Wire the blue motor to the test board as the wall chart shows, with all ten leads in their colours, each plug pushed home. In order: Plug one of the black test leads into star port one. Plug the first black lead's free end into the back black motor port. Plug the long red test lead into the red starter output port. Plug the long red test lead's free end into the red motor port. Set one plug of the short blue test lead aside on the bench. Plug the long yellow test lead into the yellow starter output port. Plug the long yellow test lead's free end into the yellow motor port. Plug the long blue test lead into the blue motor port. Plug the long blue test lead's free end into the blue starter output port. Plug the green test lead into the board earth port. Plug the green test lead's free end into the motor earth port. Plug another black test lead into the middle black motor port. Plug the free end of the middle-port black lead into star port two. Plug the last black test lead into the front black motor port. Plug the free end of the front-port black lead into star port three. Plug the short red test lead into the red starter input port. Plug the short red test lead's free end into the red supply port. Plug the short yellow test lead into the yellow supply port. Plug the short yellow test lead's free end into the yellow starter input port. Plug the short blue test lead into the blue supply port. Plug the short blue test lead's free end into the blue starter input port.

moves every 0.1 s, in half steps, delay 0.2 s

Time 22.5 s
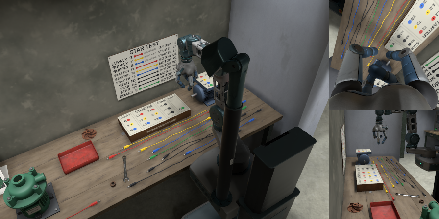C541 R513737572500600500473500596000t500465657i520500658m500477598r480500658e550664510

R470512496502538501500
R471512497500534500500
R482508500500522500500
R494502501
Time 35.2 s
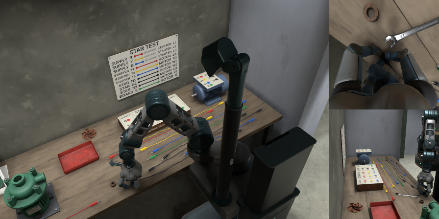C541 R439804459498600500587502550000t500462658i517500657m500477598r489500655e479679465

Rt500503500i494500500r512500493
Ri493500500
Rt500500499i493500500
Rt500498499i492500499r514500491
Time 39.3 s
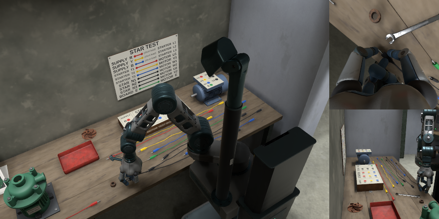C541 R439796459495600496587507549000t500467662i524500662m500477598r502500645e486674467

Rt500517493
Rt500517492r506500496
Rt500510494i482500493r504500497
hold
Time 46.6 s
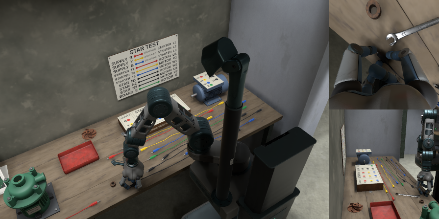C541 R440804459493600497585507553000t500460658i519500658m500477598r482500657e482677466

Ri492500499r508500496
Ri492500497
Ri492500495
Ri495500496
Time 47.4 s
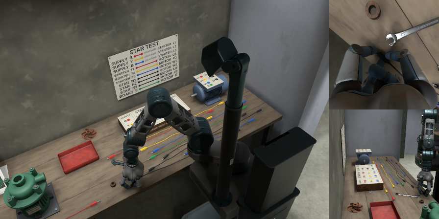C541 R440804459493600497585507553000t500462659i517500658m500477598r490500653e482677466

Ri489500496
Rt500499500i488500496r506500500
Ri489500497r515500491
Rr515500490
Ri488500495
Rt500501501i486500495
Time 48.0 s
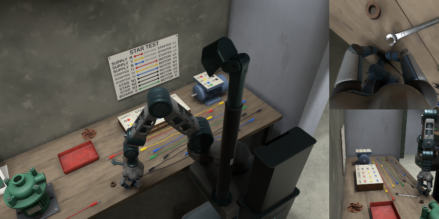C541 R440804459493600497585507552000t500461659i517500658m500477598r491500654e482677466

Ri485500493
Rt500502500i484500492
hold
hold
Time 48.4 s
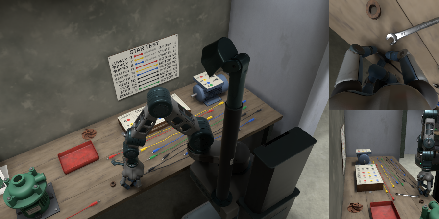C541 R440804459493600497585507553000t500462660i518500659m500477598r493500652e482677466

hold
R503490500497500497500
R502472501
R499458502t500499499i497500498
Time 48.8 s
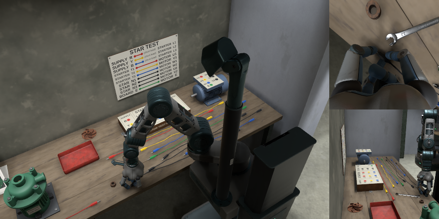C541 R441804459493600497585507553000t500462660i518500659m500477598r493500652e482677466

R499458502497500500500i495500497
R500474500t500498499i491500495
Rt500498500i486500493
Ri484500493
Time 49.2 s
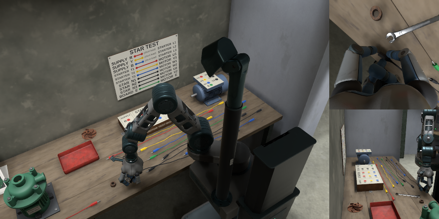C541 R440796459494600495585508552000t500462659i522500660m500477598r496500650e487673467

R498500499t500500501i484500492
hold
hold
hold
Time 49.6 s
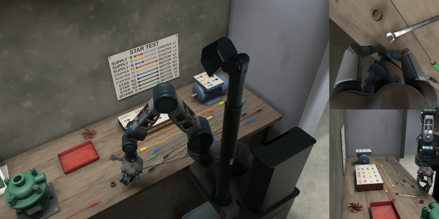C541 R440795459494600495585508552000t500460659i521500659m500477598r497500650e488673468

hold
Rt500509498i494500498r506500499
Rt500514501i489500497r514500490
Rt500510503i487500496r514500489
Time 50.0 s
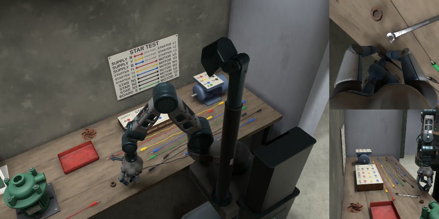C541 R440795459494600495585508552000t500461660i521500659m500477598r496500650e488673468

Rt500510502i485500494
Rt500512500i483500493r510500492
Rt500519496r508500494
Rt500526489i483500492
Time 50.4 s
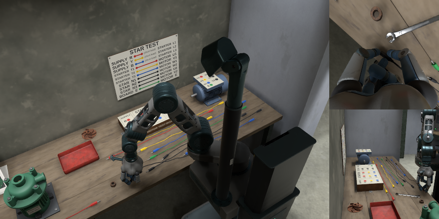C541 R440795459494600495585508552000t500473662i524500661m500477598r502500646e488673468

hold
hold
Rt500492498
Rt500494499
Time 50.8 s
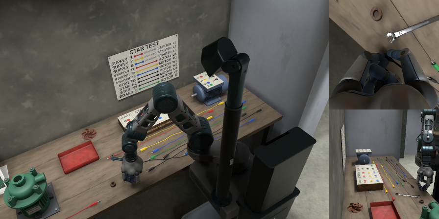C541 R440795459494600495585508552000t500489658i524500661m500477598r503500645e488673468

Rt500496500
Rt500500501
hold
hold
R500488500503496500500
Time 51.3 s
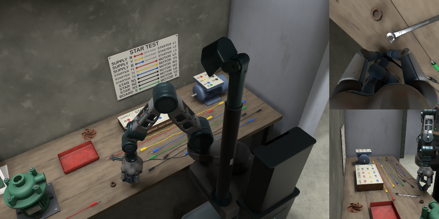C541 R440795459494600495585508552000t500484657i524500661m500477598r502500645e488673468

R502472501504494501500
R509450518507490504500
R517436545509484505500
R526442571510482506500
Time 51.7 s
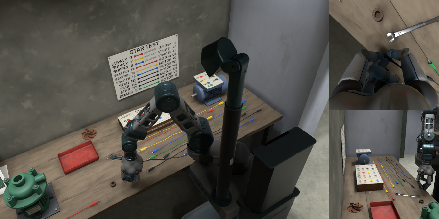C541 R441791459493600497583507555000t500484658i524500661m500477598r502500645e490672467

R534464591510482506500
R537480599510482503500
R536488603510484503500
R538492605512484505500
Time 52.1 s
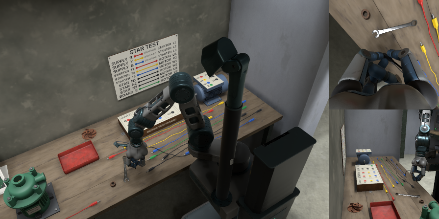C541 R447781475488599503575507566000t500484658i524500661m500477598r502500645e504666473

R539492603513484503500
R539492603513484503500
R538492602513484503500
R538492605513484503500
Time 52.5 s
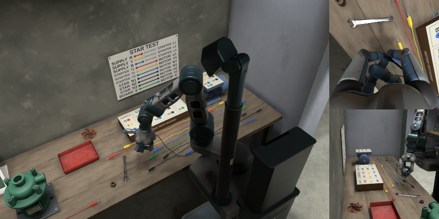C541 R454779498485598510566503575000t500484658i524500661m500477598r502500645e514664482

R539492603513484503500
R538492602513484503500
R538492602513484503500e535500542
R539492603513484503500
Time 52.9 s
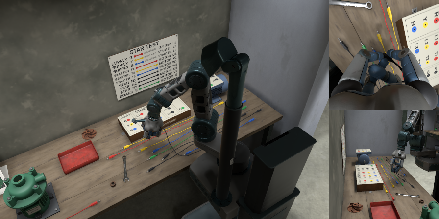C541 R463778520481597517556497583000t500484658i524500661m500477598r502500645e522664490

R539492603513484503500
R536492603514486502500
R536492603514486502500
R539492603513484500500
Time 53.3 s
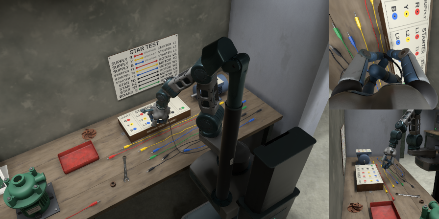C541 R471776542476594523546490588000t500484658i524500661m500477598r502500645e529664499

R539492603513484500500
R539492603514486502500
R538492602514486502500
R539492603514484502500
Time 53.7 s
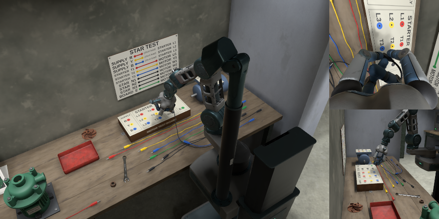C541 R479774564473592529535482592000t500484658i524500661m500477598r502500645e534665508

R538492605514484502500
R532504589516484500500
R526520569517484501500
R515526541516486500500
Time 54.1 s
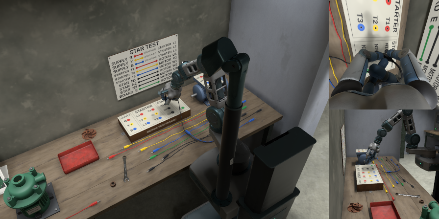C541 R487773587469588535525472593000t500484657i524500661m500477598r502500645e538667519

R508524515510490501500
R501516498506496499500
hold
hold
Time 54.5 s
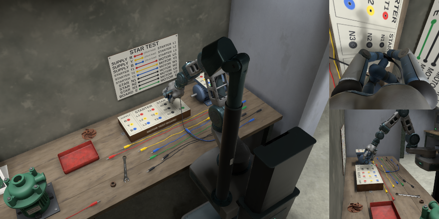C541 R490778594466585540517464592000t500484657i524500661m500477598r502500645e539670527

hold
hold
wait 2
R490504499503500503500
R480510499507500504500
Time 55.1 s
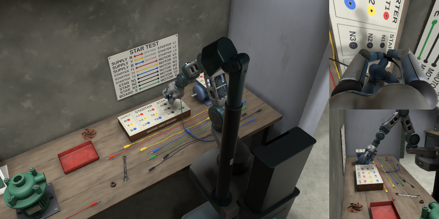C541 R489778594466585540517463592000t500484657i524500661m500477598r502500645e539670527

R473518498510500503500
R473522501512500502500
R483520504
R495516506
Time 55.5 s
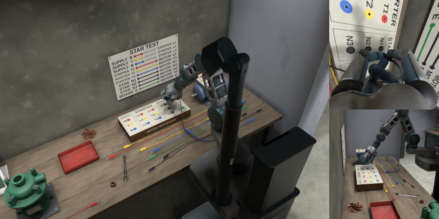C541 R486780594464582544517460590000t500484657i524500661m500477598r502500645e536671527

R501510506
R501508506
R501508506
R502508504
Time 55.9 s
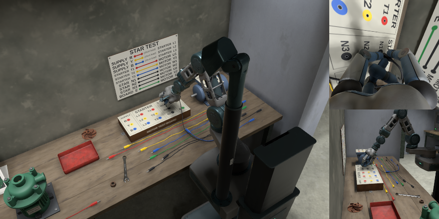C541 R484784595464581546517457589000t500484657i524500661m500477598r502500645e532673530

R502506501
R500506500
hold
R500504500
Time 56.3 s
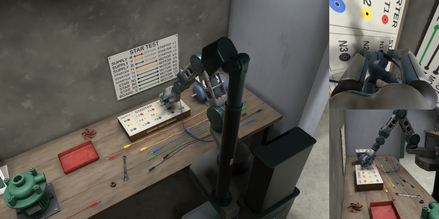C541 R484785596464581546517457589000t500484657i524500661m500477598r502500645e532674531

hold
hold
R502502501500494500500
R502504501500486500500
R502504504500480500500
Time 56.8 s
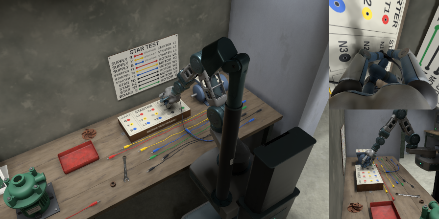C541 R484786596464581547518457588000t500484657i524500661m500477598r502500645e531674531

R502506504500476500500
R502506504500478500500
R502506501500484500500
R498506499500502500500
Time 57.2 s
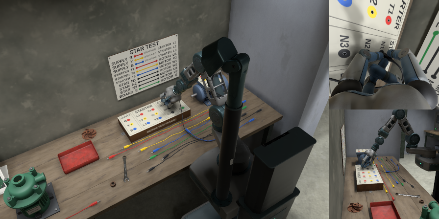C541 R484786596458581542506456590000t500484657i524500661m500477598r503500645e535675534

R498506496498518499500
R497506495498528499500
R497504495500532500500
R497504495500534500500
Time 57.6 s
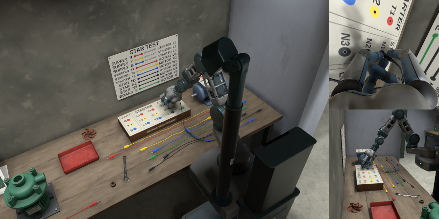C541 R484786596458580542506457590000t500484657i524500661m500477598r503500645e535675535

R497502497500532500500
R497502497500524500500
R498502499501514498500
R500504500501496498500
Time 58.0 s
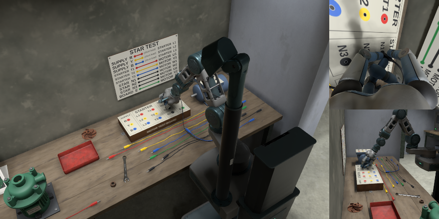C541 R484787595468581550527457586000t500484657i524500661m500477598r503500645e528674530

R500504503500480500500
R503502505500476500500
R502502504500480500500
R500502500500488500500
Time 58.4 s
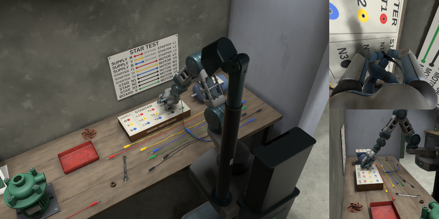C541 R483787595468580550526457586000t500484657i524500661m500477598r503500645e527675531

R500502500
hold
R500502500498498499500
R500502500
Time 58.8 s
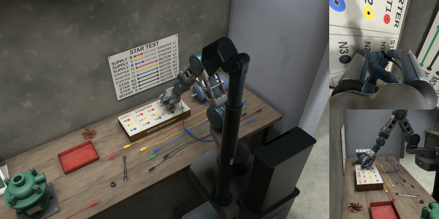C541 R484787596463580547518456588000t500484657i524500661m500477598r503500645e531675532

hold
Rt500496500i503500500r493500506
Ri505500500r487500508
Ri506500500r486500509
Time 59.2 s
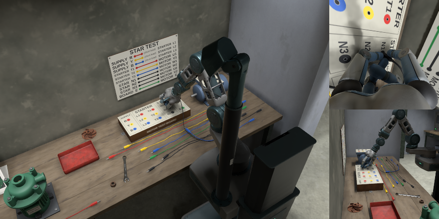C541 R484787596463581547517457589000t500484657i524500661m500477598r503500645e531675533

Rt500497501i504500500r488500506
Rt500495501i499500500r490500503
Rt500493502i497500500r491500502
Rt500492502r491500501
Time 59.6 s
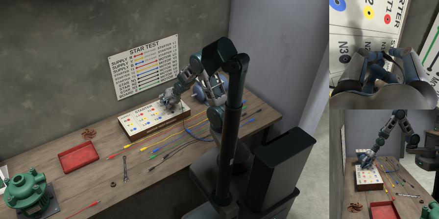C541 R484787596464581546517457589000t500482657i530500661m500477598r488500654e531675533

Rt500492503i498500500r493500501
Rt500493503
Rt500494503
Rt500495504
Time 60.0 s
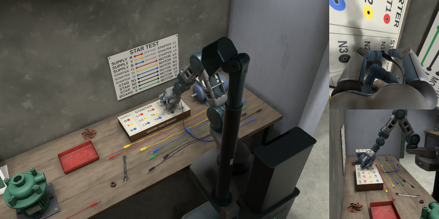C541 R484787596463581547517457588000t500479657i527500661m500477598r478500656e531675533

Rt500496503
Rt500497503
R497504500500500497500t500496502
R493498502497504485500t500496501
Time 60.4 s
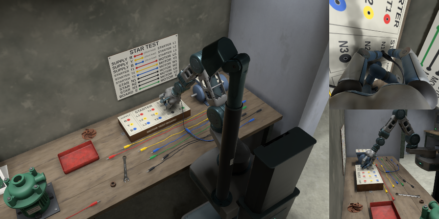C541 R484787596463581546517457589000t500480658i527500661m500477598r477500656e531675532

R487490503496506471500t500495499
R484482500494508464500t500496498
R486478501495510462500t500500498
R487478503495510462500t500503499i501500498r501500501
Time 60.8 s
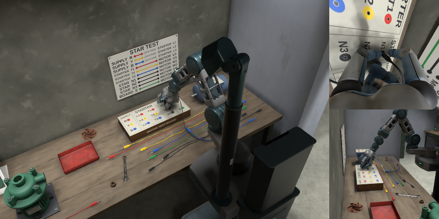C541 R483786596476586545513457589000t500477658i527500661m500477598r477500656e527674530

R486480501495510465500t500503500i503500498
R490486499498506477500r501500501
R496494499501502490500i501500498
Rr500500501
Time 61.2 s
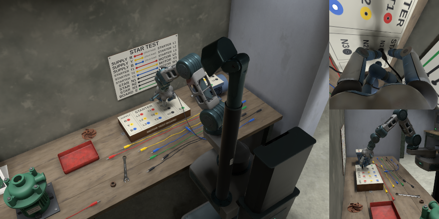C541 R481782596501591542509458590000t500479657i528500659m500477598r478500657e515676526

hold
hold
R499498502
hold
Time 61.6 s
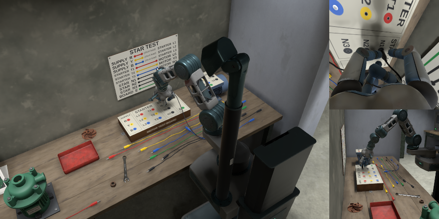C541 R481782596504591542508458590000t500479657i528500658m500477598r478500658e513677526

Ri493500501r508500500
Ri485500494r516500492
Ri484500493r516500492
Ri484500492r516500491
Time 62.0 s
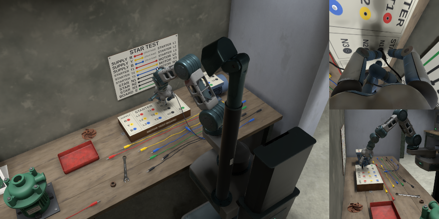C541 R481782596504590542508457590000t500479657i525500658m500477598r481500658e513677526

Ri487500494r514500491
Ri488500494r514500490
Ri487500493r514500490
hold
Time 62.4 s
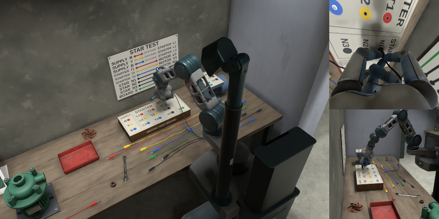C541 R481782596504590542508457590000t500479657i512500652m500477598r494500651e513677526

hold
hold
hold
R500506500
